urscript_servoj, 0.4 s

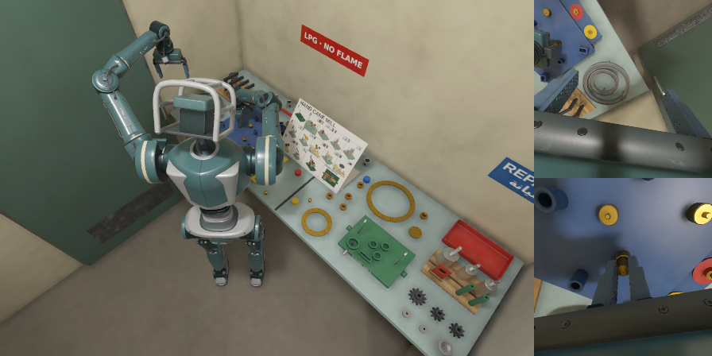R joints 91 0 -125 50 -65 64 137, 573 -38 919, 1 0 -100, -100 5 -1, 15. L joints 135 31 -120 74 -54 98 -145, 503 221 1286, 0 0 -100, 0 100 0, 110. Torso joints 478. Base. Camera -629 -253 2153, 56 3 -83, 3 -100 -2
servoj([1.5931, 0.0081, -2.1876, 0.8810, -1.1341, 1.1138, 2.3840]) # right
rq_move(220) # right
servoj([2.3547, 0.5481, -2.0873, 1.2838, -0.9378, 1.7126, -2.5346]) # left
rq_move(0) # left
set_torso([0.478])
set_base([0.000, 0.000, 0.0000])

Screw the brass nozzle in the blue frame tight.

servoj([1.6016, 0.0020, -2.2083, 0.8836, -1.1059, 1.1039, 2.6760]) # right
rq_move(232) # right
servoj([2.3549, 0.5489, -2.0873, 1.2844, -0.9378, 1.7126, -2.5348]) # left
set_base([0.000, 0.000, 0.0001])
